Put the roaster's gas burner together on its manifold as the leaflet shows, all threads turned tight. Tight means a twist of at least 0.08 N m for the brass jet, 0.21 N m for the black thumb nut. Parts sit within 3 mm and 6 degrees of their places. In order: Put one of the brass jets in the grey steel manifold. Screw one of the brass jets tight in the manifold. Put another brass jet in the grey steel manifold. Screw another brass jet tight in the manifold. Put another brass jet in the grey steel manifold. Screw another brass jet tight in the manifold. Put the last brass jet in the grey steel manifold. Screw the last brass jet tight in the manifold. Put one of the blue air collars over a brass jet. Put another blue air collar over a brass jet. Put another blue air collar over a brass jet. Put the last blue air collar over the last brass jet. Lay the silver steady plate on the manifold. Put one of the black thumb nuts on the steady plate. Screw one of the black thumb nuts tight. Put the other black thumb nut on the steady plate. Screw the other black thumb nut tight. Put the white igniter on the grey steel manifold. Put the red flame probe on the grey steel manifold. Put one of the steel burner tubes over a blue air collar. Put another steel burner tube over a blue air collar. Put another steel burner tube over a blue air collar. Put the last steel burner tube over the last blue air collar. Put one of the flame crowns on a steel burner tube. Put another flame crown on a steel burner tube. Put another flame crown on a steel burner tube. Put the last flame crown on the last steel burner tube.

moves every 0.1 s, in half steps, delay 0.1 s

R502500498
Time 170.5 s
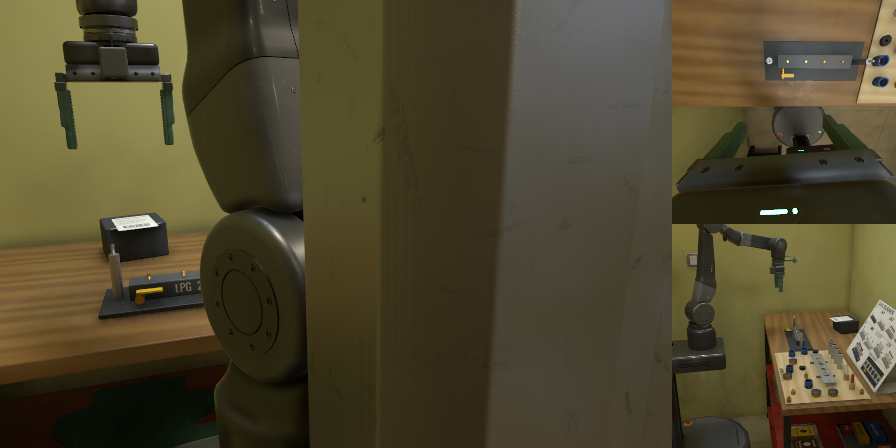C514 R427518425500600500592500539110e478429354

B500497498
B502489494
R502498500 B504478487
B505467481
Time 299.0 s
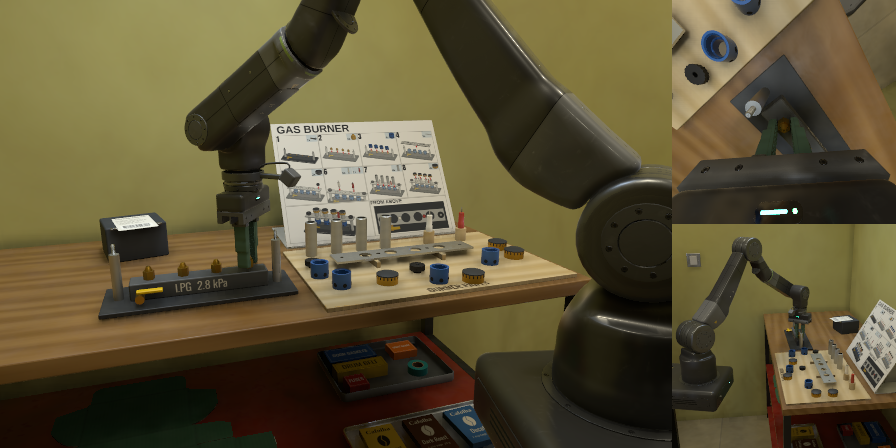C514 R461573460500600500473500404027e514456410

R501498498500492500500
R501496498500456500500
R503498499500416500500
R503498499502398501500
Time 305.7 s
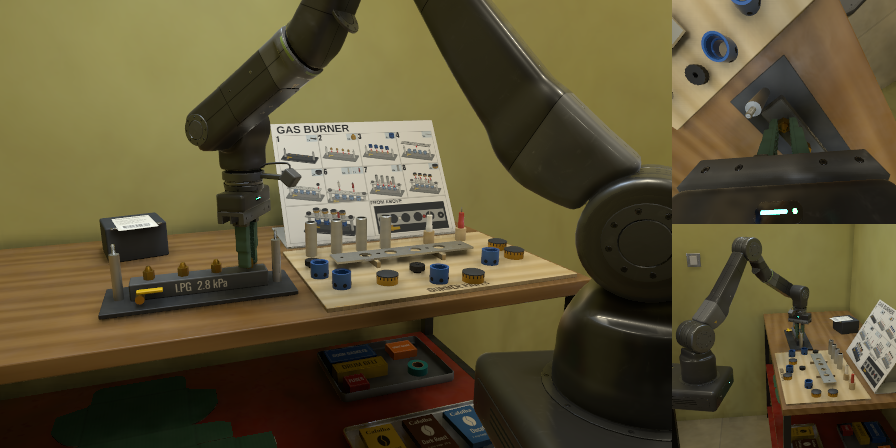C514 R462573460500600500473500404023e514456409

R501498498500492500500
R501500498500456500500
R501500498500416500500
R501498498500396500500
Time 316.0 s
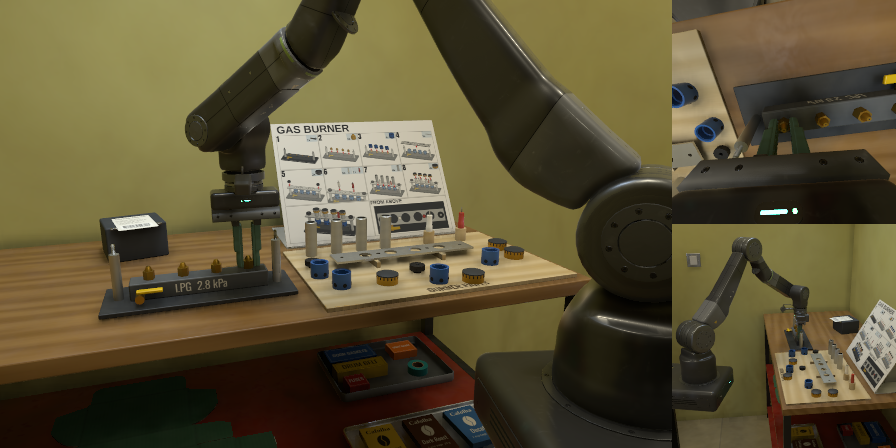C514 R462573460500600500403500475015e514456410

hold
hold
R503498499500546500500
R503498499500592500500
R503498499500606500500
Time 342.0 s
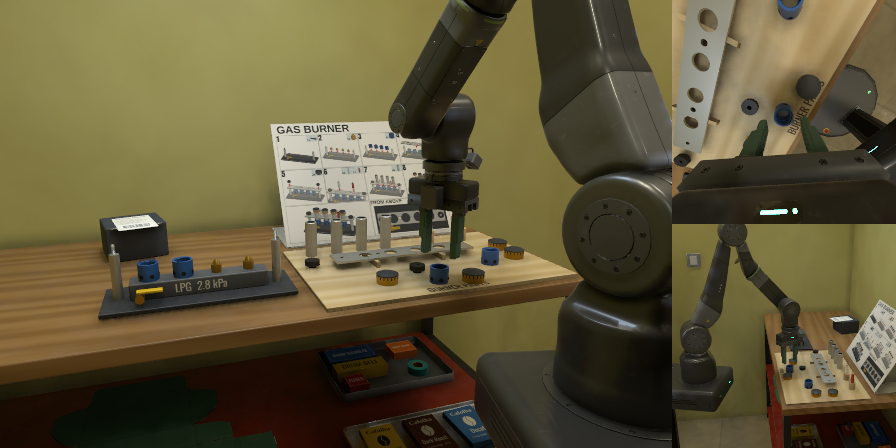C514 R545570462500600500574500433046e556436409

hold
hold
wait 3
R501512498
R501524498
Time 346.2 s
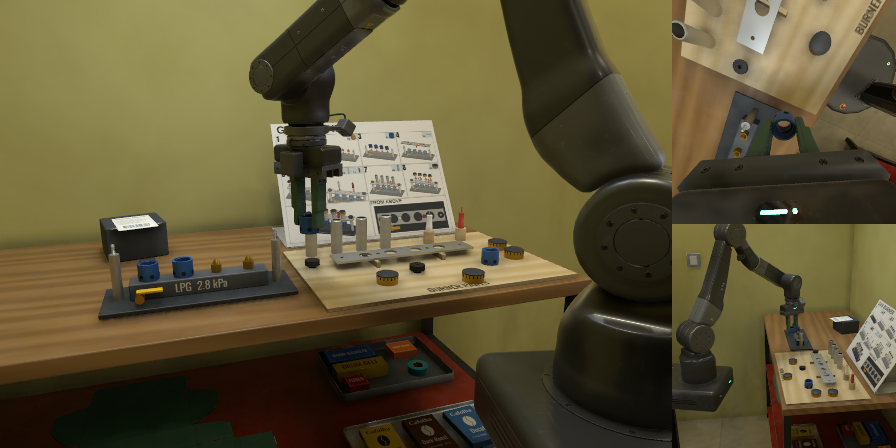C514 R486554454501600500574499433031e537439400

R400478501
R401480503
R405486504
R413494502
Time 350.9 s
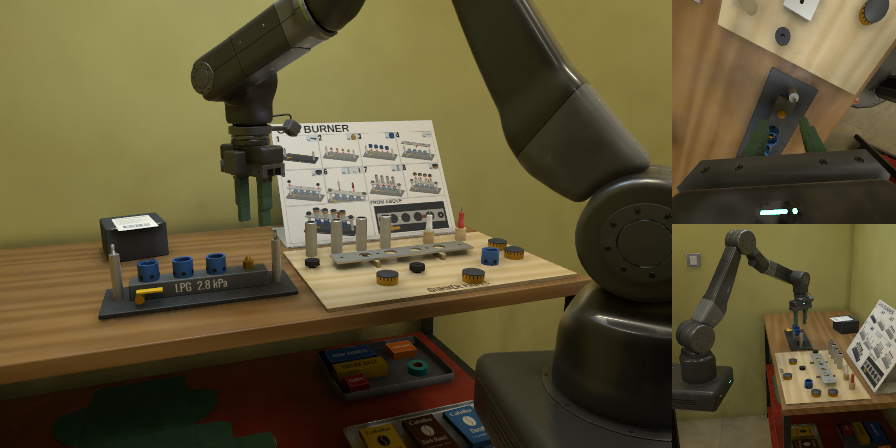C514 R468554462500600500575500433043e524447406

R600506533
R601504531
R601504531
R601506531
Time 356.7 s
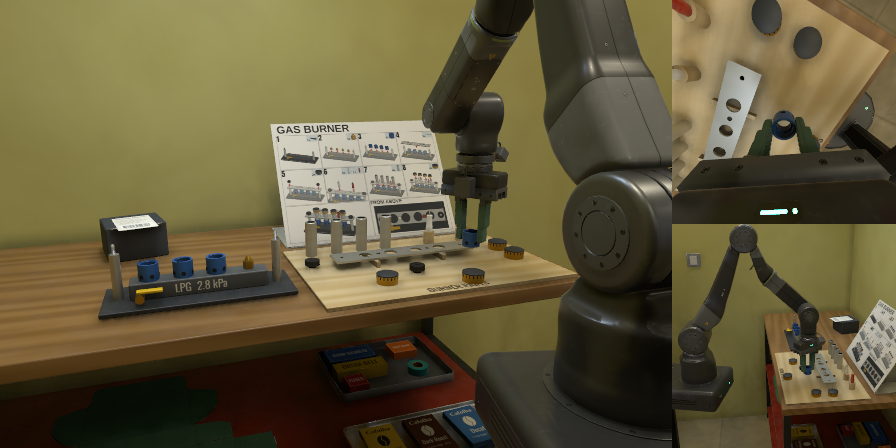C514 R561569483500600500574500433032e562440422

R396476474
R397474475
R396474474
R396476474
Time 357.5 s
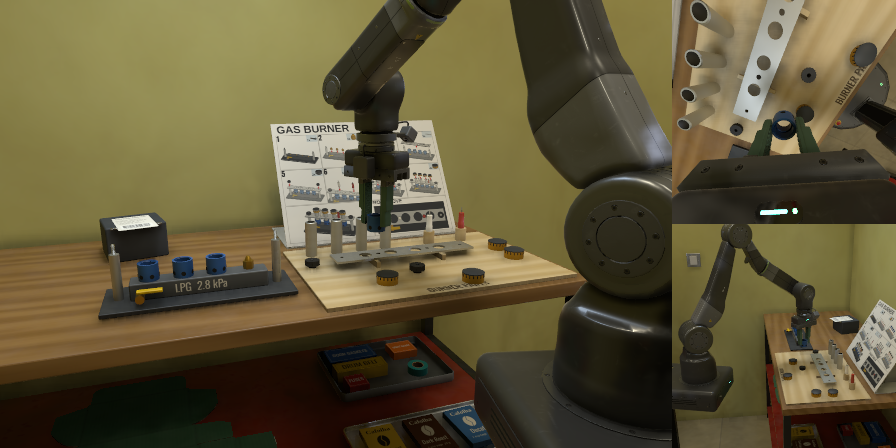C514 R512557472500600500574500433032e543439408

R398474473
R398476473
R397476475
R397476475
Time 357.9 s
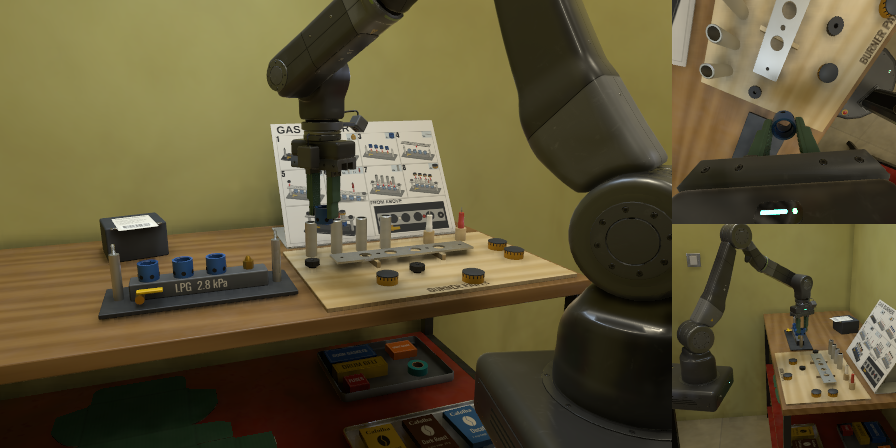C514 R491553467500600500574500433032e537441406

R402482476
R411490476
R428504483
R446516487
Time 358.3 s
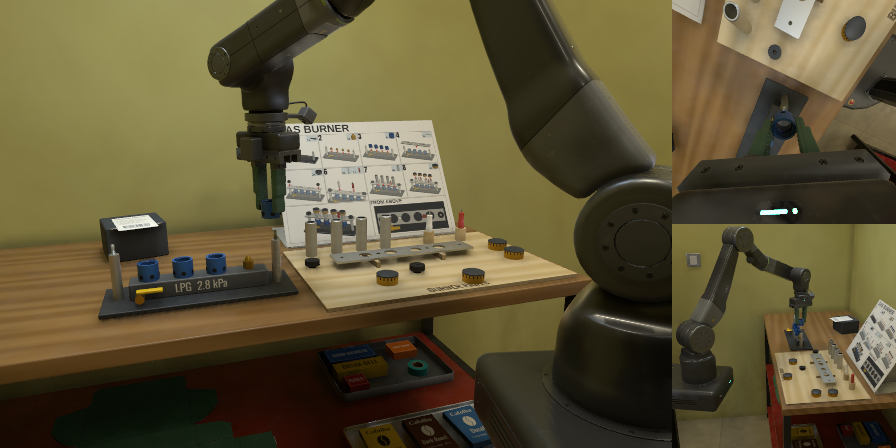C514 R469549462500600500574500433032e527445405

R470524491
R489524495
R499514497
hold
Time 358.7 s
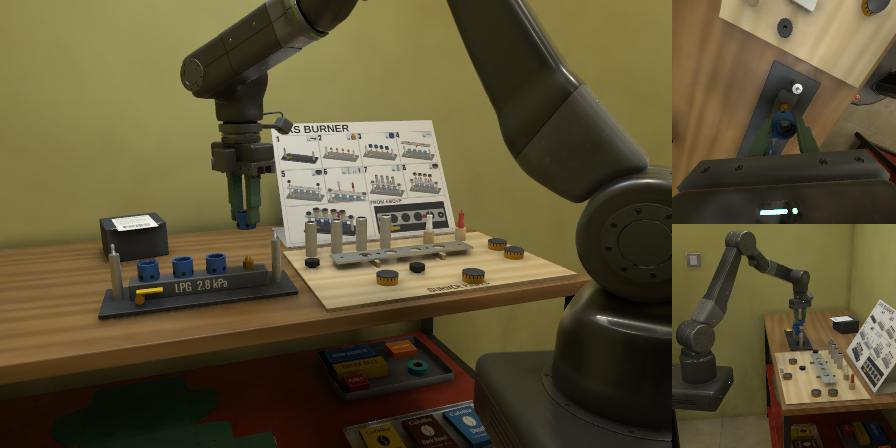C514 R461554460500600500574500433032e521449405

R503500499
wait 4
R503498499
hold
hold
hold
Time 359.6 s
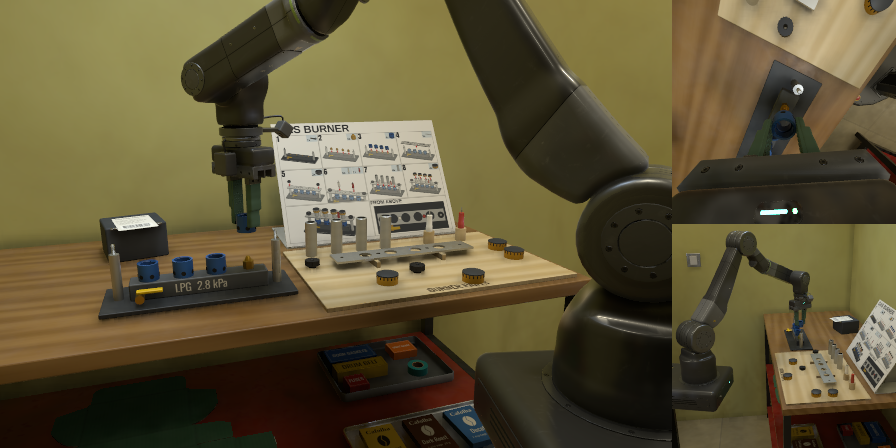C514 R461555460500600500574500433032e521449406

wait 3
R504516498
R503536495
R502546497
R501542498
R501534498
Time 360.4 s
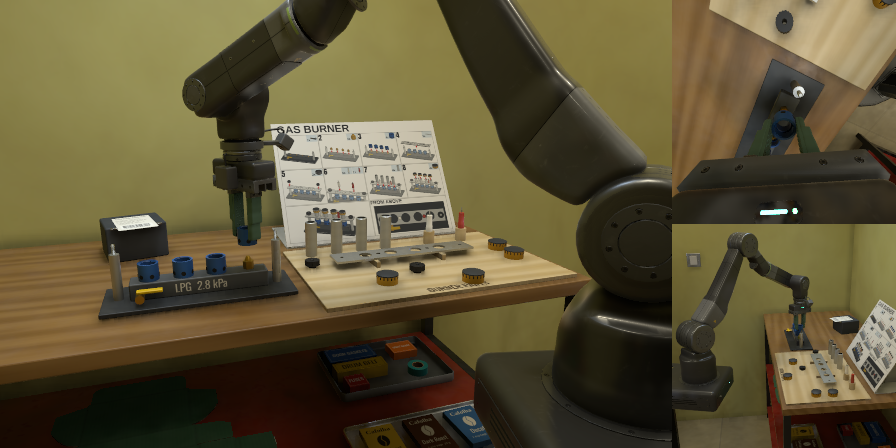C514 R461563459500600500574500433032e517452407

R502526497
R501520498
R503518499
R503516499
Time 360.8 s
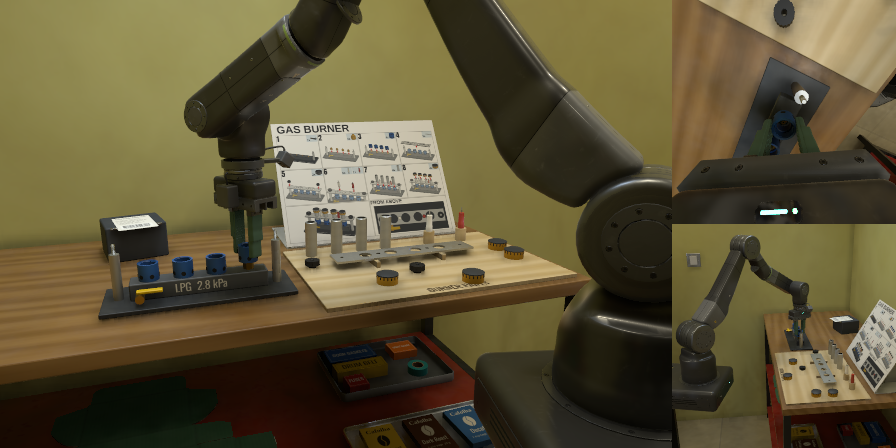C514 R461569459500600500574500433032e515454409

R501514498
R501508498
hold
hold
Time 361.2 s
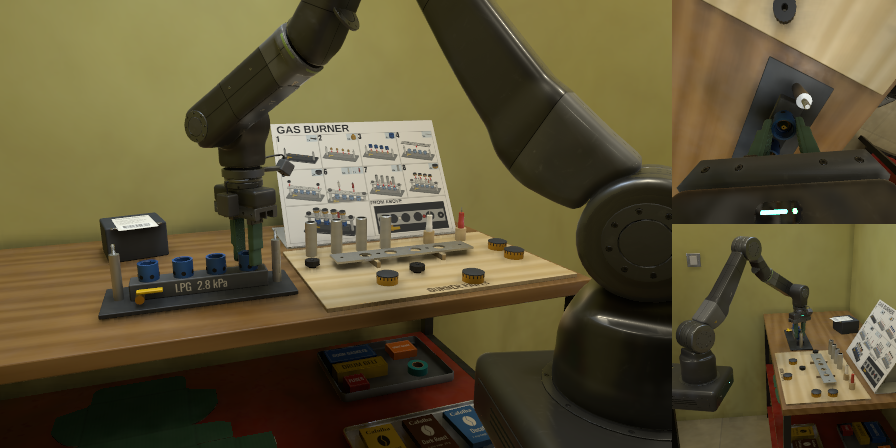C514 R461571459500600500574500433032e514455409

R503500499500500500511
hold
hold
hold
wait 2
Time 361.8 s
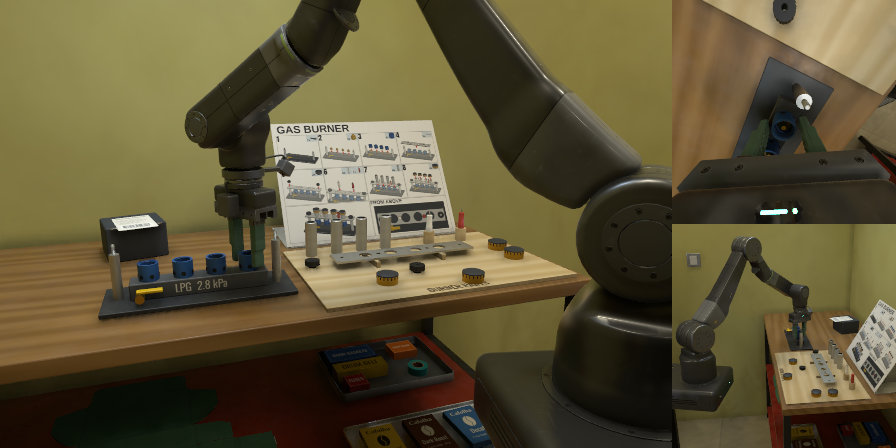C514 R462572459500600500574500433043e514455409

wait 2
R506476499
R511454502500502500503
R526446507500506500500
R545454515500508500507
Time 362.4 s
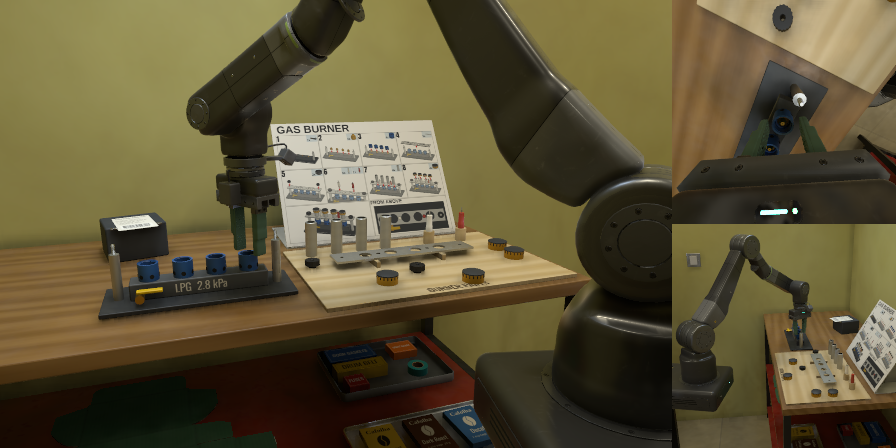C514 R463565460500600500573500432044e517453408

R570466523500512500500
R589478531500516500504
R601490536500520500500
R602496537500520500505
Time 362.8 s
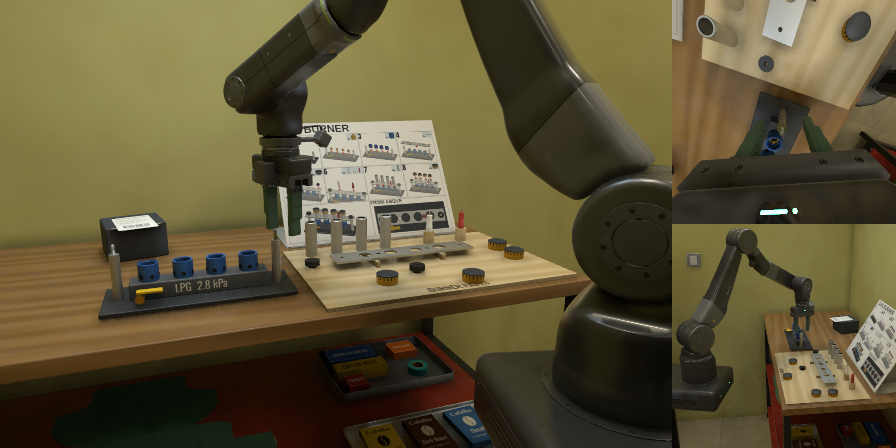C514 R479559466500600500566500425054e527447408

R604498538501520498500
R604498538501520498504
R603500539500520500500
R601502543500520500500
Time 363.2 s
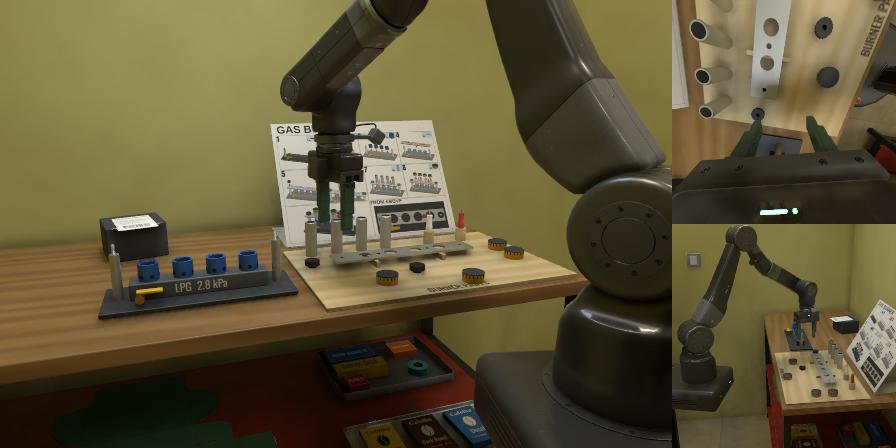C514 R502559474500600500553500415063e538443412

R600504547501520498500
R595506551501520498500
R582512557500518500500
R568520560500516500503
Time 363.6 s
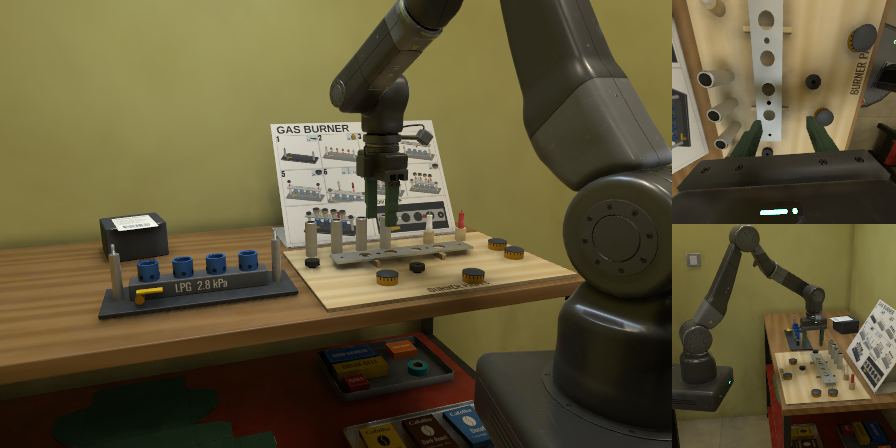C514 R523560486499600500540500408063e546442417

R552532549501512498500
R535540534501510498500
R518538516
R508530505
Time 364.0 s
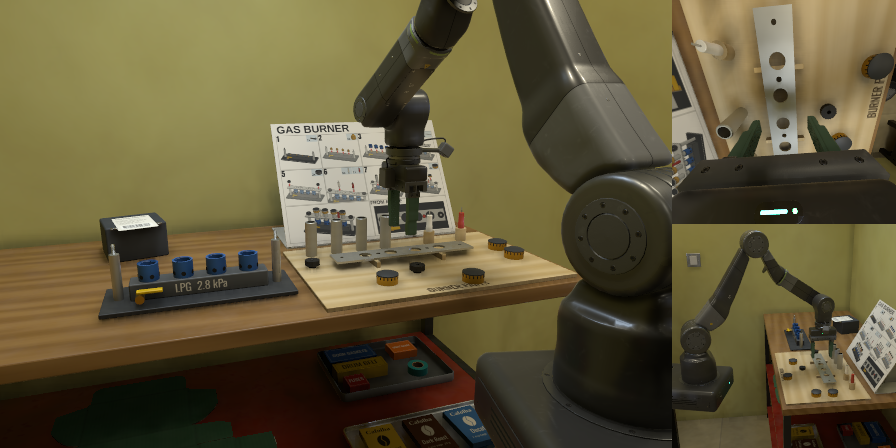C514 R533568495500600499531500405066e549447428

R503516499
R501504498
hold
hold
hold
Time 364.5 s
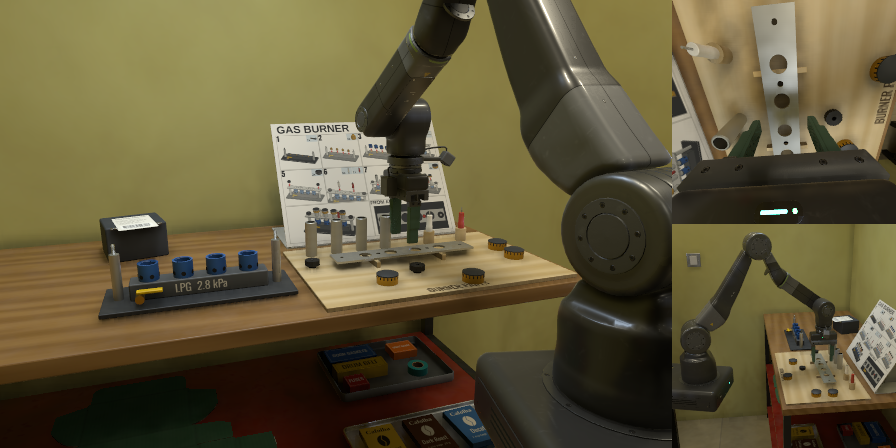C514 R533571496500600500531500405066e548449430

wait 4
R500520500
R498538499
R498542499
R501532498
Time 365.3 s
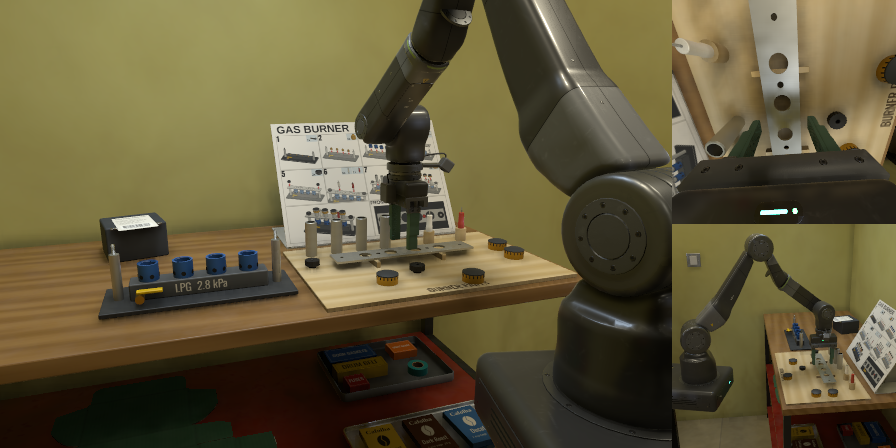C514 R533576496500600500531500405066e547451433

R502516497
hold
R501498498
R502500501500500500460
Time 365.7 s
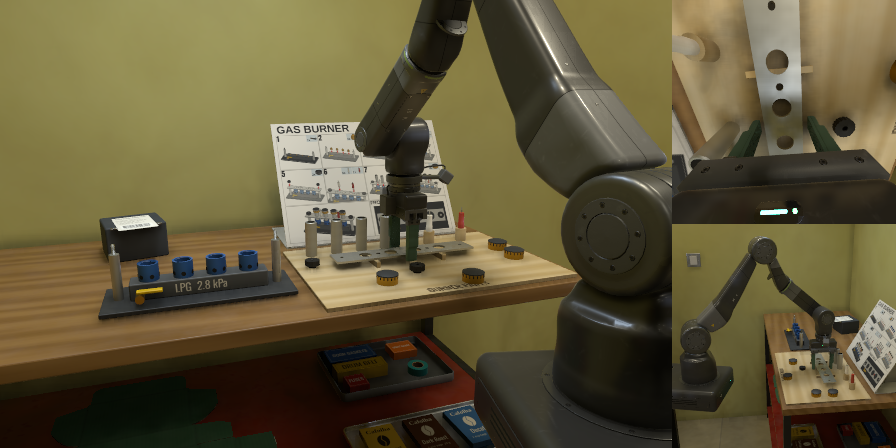C514 R533580496500600500531500405066e545453435

R502500501500500500460
R501498498500500500460
R502498497500500500460
R501498498500500500490
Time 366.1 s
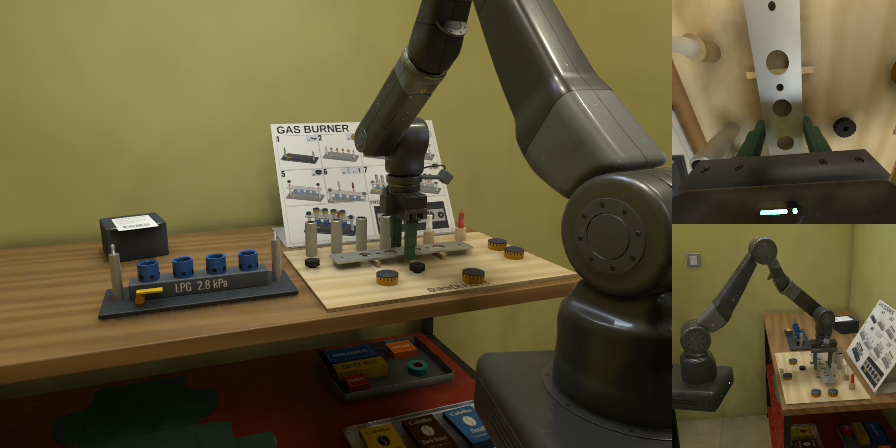C514 R533581496500600500531500405052e545453435

R501498498500500500490
R501498498500500500490
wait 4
R501480498
R498462496
R484454492
R465454487
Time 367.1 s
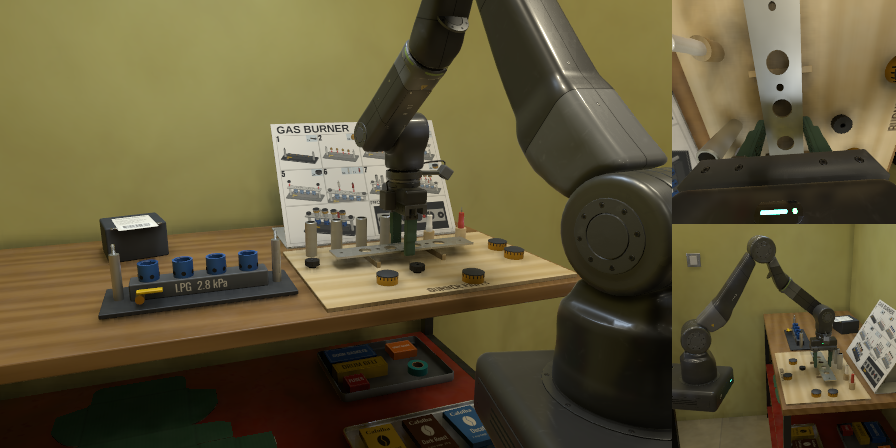C514 R533577496500600500531500405052e546451433

R440454483
R420456477
R407458474
R404460472
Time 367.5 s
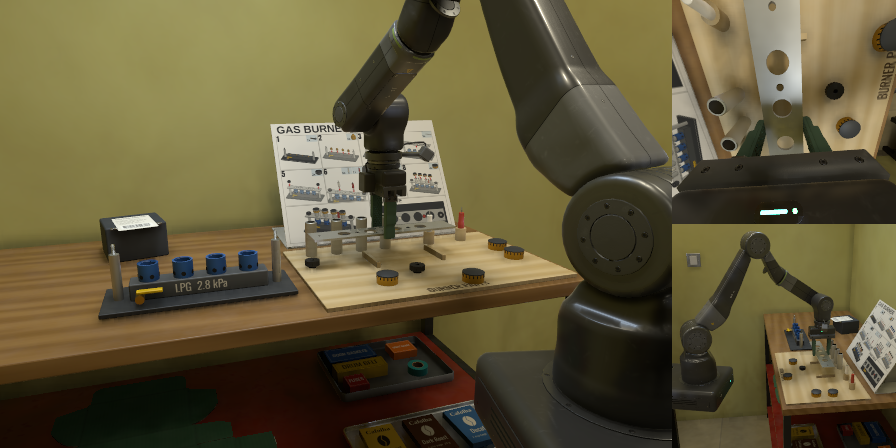C514 R520568492500600500531500405052e542448426

R403462467
R405462463
R405462459
R407464455
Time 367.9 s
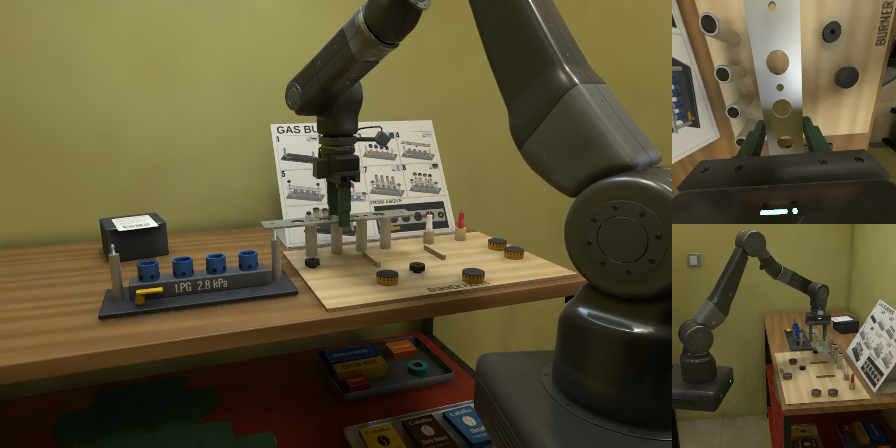C514 R498560486501600500531500405052e535448419

R410466452
R411468450
R410468448
R409470445
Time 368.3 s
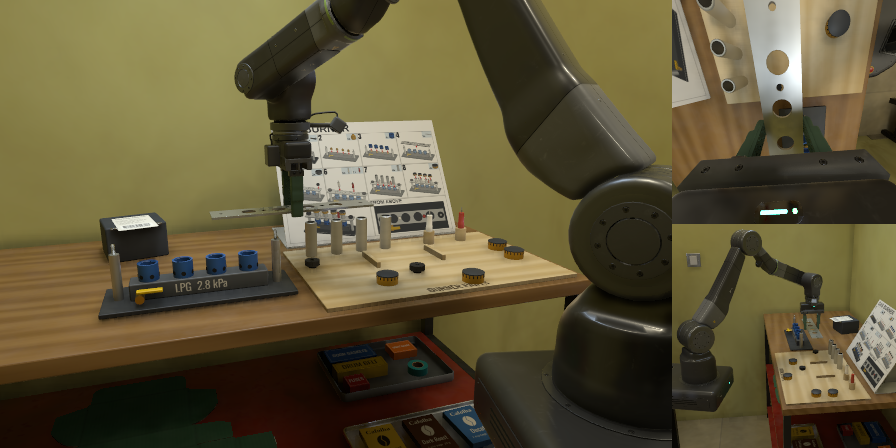C514 R475552474501600500531500405052e526448411

R413470443
R415470444
R417476445
R422486448
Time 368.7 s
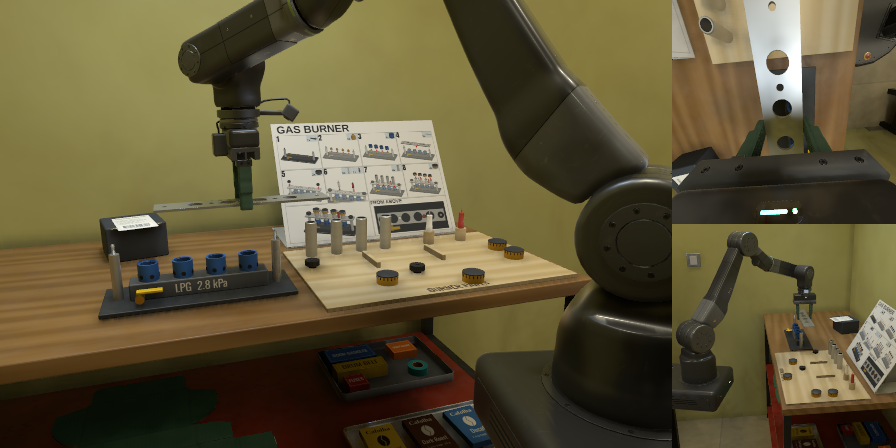C514 R458547463501600500531500405052e520450406

R439500459502502501500
R457512470
R477520483499500502500
R491522492
